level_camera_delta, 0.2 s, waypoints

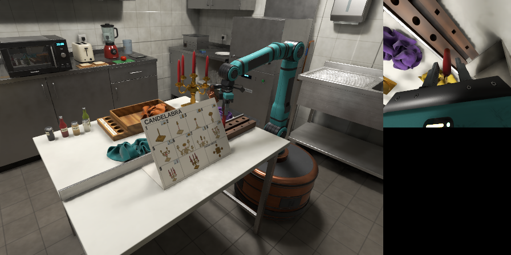R 200 518 1173, 0 100 0, 16 0 -99, 40. Base. Camera 663, 1 47 88, 100 -2 0

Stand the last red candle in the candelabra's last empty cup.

R500503500499500501500 B500500500
